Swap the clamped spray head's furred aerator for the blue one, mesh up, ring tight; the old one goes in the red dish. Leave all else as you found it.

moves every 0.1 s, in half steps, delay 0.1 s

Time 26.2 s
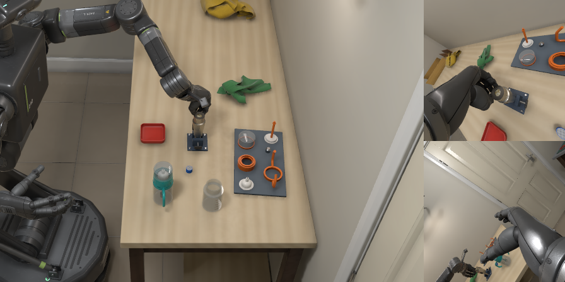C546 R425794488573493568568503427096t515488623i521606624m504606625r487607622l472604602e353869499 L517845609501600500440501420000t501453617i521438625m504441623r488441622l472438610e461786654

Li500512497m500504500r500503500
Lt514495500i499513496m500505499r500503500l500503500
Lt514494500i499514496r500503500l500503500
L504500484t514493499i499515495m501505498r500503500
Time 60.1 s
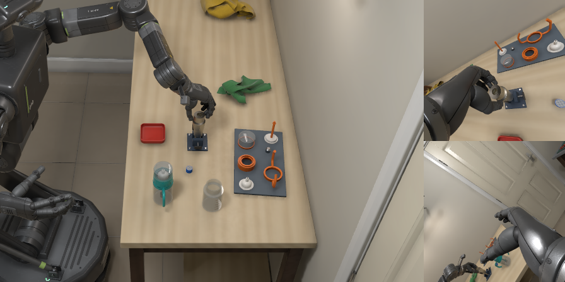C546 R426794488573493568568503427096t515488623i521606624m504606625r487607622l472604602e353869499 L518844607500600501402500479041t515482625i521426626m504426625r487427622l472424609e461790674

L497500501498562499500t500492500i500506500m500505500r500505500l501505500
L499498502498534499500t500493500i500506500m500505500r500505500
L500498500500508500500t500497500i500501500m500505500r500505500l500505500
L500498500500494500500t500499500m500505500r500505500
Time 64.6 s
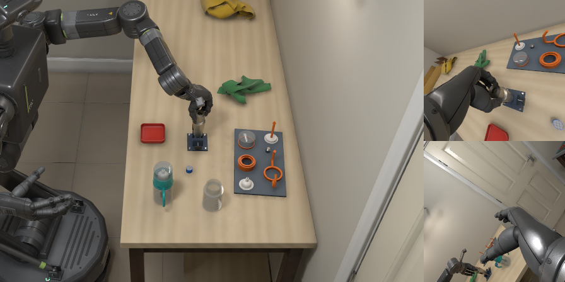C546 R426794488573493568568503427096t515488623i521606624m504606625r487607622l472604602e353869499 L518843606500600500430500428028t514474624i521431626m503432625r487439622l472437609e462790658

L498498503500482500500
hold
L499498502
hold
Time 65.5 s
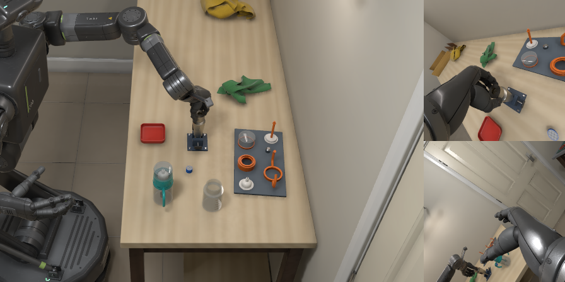C546 R426794488573493568568503427096t515488623i522605624m504606625r487600622l472603603e353869499 L517844606500600500443500418028t515474624i521431626m503432625r487439622l472437609e462792653

Ri502500500m502500500r502448450l507439471
Rr503476452l505461452
Rl502488465
Rl500501484
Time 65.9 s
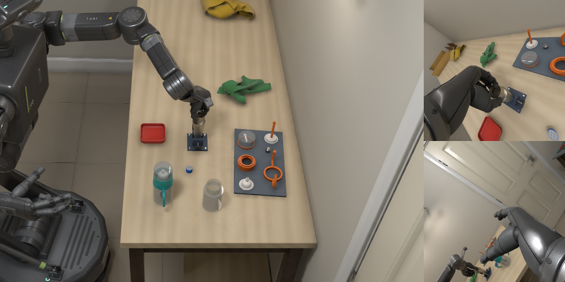C546 R426794488573493568568503427096t515488623i524605624m506606625r490540575l479538577e353869499 L517844606500600500443500418028t516474624i521431626m503433625r487439622l472437609e462792653

hold
R504500509497498501500t500505501i500491501m500494500l500501497 L498490503
R513502521493496501500t500511501i500486501m500489500 L498478503
R526506540484494500500t500511501i500487500m500488500 L498462503
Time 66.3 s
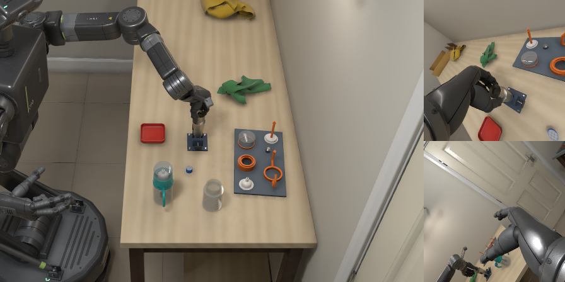C546 R426795489572494569569503428095t515491624i524599625m506603625r490540566l478539560e353869499 L517843606500600500443500418028t516474624i521431626m503433625r487439622l472437609e462791654

R540510559475492500500t500513500i500489500m500488500 L500450504
R555516579467488502500t500512500i500488500m500488500 L493442517501508498500
R568520595460486503500t500512500i500488500m500488500 L486438538503520495500e489452556
R575522604455484502500t500512500i500488500m500488500 L477444563505532491500e481436592
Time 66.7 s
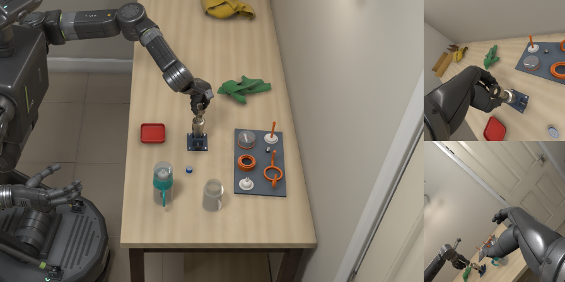C546 R435798501568507573574491433062t515507624i524582625m506586625r490540566l478539560e355869498 L517833608501600501440501420028t516474624i521431626m503433625r487439622l472437609e461785658

R577522612453484502500t500511500i500495500m500488500 L469452581507540488500t501477493e471442621
R579522613453482502500t500510500i500495500m500495500 L463460591507546488500e465460634
R579524613455482502500t500502500i500497500m500495500 L462464593507548488500e457480639
R578524607455484502500t500503500 L463464591507548488500e447488636
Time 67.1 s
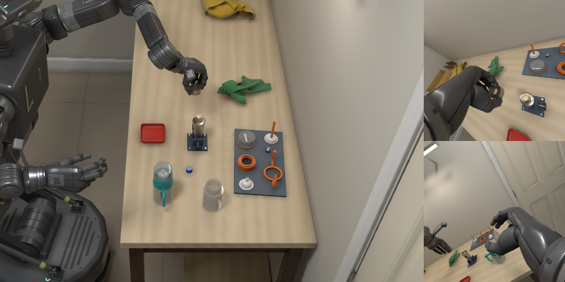C546 R450804522559531575581473448039t515520624i524573625m506575625r490540566l478539560e362861489 L511824624510599503421510440028t515474624i521431626m503432625r487439622l472437609e454776683

R575522604455486502500t500504499i499497499m500496499r500500499e573424440 L464466585507546488500
R569520598458486502500t500499500i500499500m500499500e591426452 L467468580507542488500e439516617
R567520594460486503500t500504500i500498500m500498500e611440473 L468468578506540490500
R569522594461486504500t501514497i499493499m500493498r500501498l501500498e633468508 L470468579506540490500
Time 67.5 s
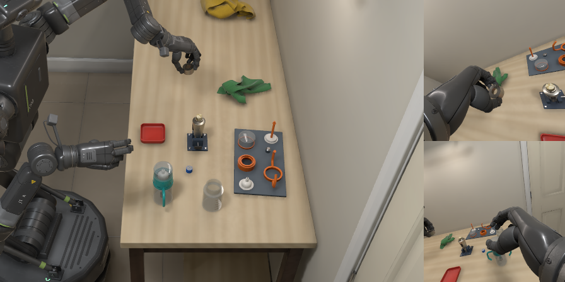C546 R464810542550553569586462467034t515522624i524571625m506571625r490540566l478539560e379848480 L505818640520598503408520467028t515474624i521431626m503432625r487439622l472437609e442778707

R573520600460486503500t500501500i500501500m500501500r500501500l501500500e652486539 L471468577506540490500
R577522609456484501500m500503501r500500501 L471472573506538490500
R578524614453484502500 L477478558505530491500
R580524615453484502500 L483482543503522495500
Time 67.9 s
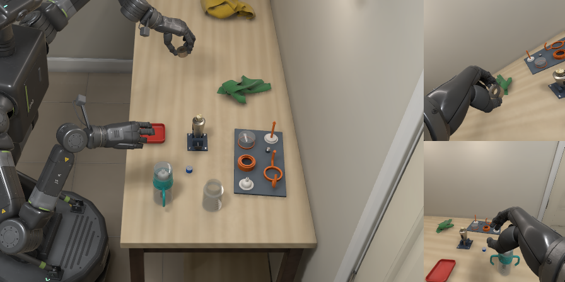C546 R476815559543569558589457485029t515526624i523570625m506570625r490540565l479539559e401846486 L500813653527596502404527490027t515474624i521431626m503432625r487439622l472437609e430783722

R581524614453484502500 L490488522501512498500
R583526615453482502500t500499500 L495494509
R581526614452482503500
R579528613454484504500
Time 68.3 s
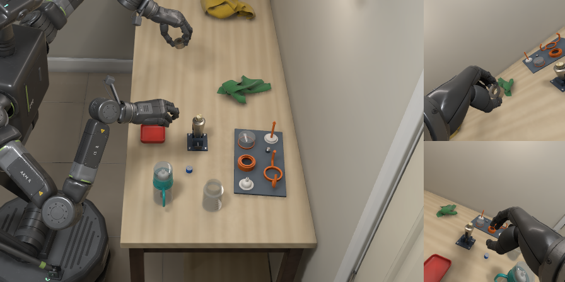C546 R494822583536587535590458512033t515523624i524571625m506571626r490540566l479539560e431837508 L498810659529596500404529501027t515474624i521431626m503432625r487439622l472437609e423787728

R580536607456484512500
R583546597458486522500
R575552571465490533500
R561554543476496539500
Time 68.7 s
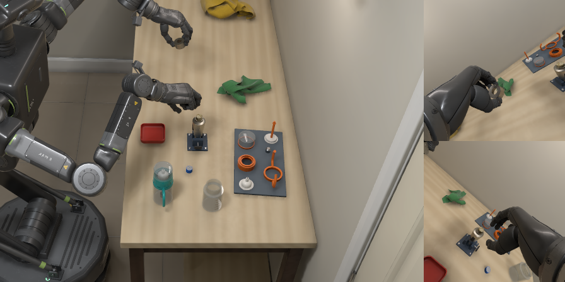C546 R510830603523597510591475533034t515523624i524571625m506571626r490540566l479539560e444825530 L498811659529596500404529500027t515474624i521431626m503432625r487439622l472437609e423786728

R542546519485498535500
R529532509491500525500
R514516503497500514500
L497496498
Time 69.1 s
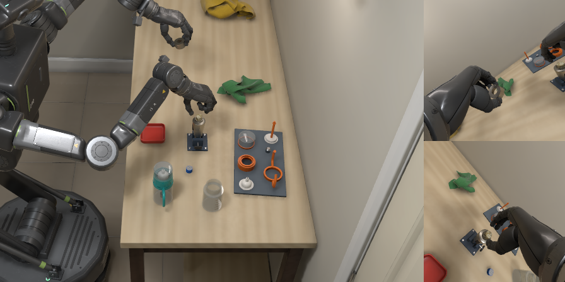C546 R517839607503600501593497536034t515523624i524571625m506571626r490540566l479539560e447821540 L498811659529596500404529500027t515474624i521431626m503432625r487439622l472437609e423786728

R498498499
hold
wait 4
R497496496 L497496494
hold
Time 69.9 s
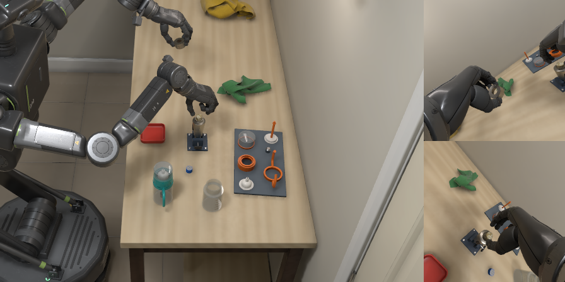C546 R518839607500600500594500535034t515523624i524571625m506571626r490540566l479539560e447820542 L498811659529596500404529500027t515474624i521431626m503432625r487439622l472437609e423786727

R497496496
R497496498
hold
R497498498t500501500i500499500m500498500
R497506496498500499500t500502500m500498499 Lt503477494i499517495m501508497
